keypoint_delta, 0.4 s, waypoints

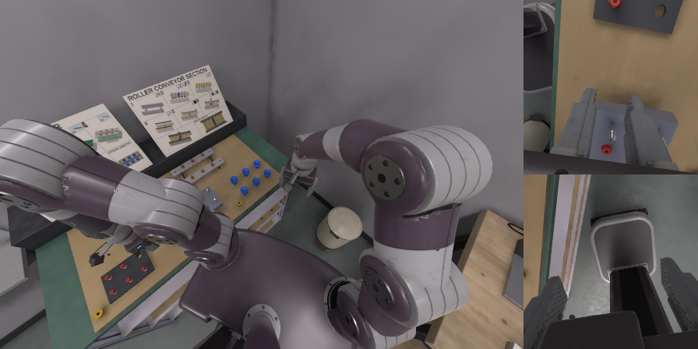R 124 565 318, 0 100 0, 92 0 -38, 94. L -386 643 140, 1 100 1, -67 0 74, 30. Base. Camera 1628, 0 83 56, 100 0 0

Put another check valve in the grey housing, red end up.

R500500499500500501500500501 L446556436499501498498500498 B500500500
